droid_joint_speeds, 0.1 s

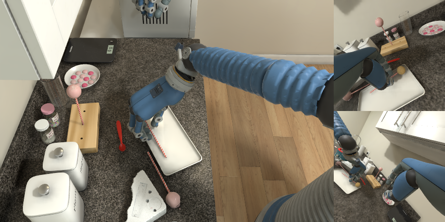R joints 118 13 -45 69 -76 88 59, 817 -509 272, 35 36 -86, 61 61 50, 26, tips 26 49 198, 37 101 200, 7 101 199, -22 101 194. L joints 97 -21 48 45 87 62 -82, 826 -179 39, 1 -3 -100, -92 -40 0, 12, tips 26 -56 197, 37 -94 200, 7 -94 199, -22 -95 194. Torso joints 362. Camera 756 445 862, 1 -64 -77, -100 -1 0

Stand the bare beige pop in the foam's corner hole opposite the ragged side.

[0.00, 0.00, 0.00, 0.00, 0.00, 0.00, 0.00, 0.83, 0.000, 0.000, 0.000, 0.000, 0.000, 0.000, 0.000, 0.000, 0.000, 0.000, 0.000, 0.000, -0.10, 0.09, 0.25, 0.05, -0.31, 0.11, 0.04, 0.92, 0.000, 0.000, 0.000, 0.000, 0.000, 0.000, 0.000, 0.000, 0.000, 0.000, 0.000, 0.000, 0.003]
